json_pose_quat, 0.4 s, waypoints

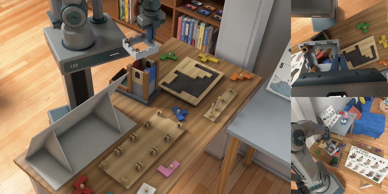R 323 248 236, 1 1 -100, -10 100 1, 5. Base. Camera 1383 -311 1079, -63 32 -71, 44 90 1
{"arm": {"position": [0.323, 0.248, 0.236], "rotation": [0.003, -0.048, 0.999, 0.004], "gripper": 0.005}, "base": [0.000, 0.000, 0.000]}

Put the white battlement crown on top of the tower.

{"arm": {"position": [0.328, 0.223, 0.234], "rotation": [0.003, -0.294, 0.956, -0.001], "gripper": 0.000}}
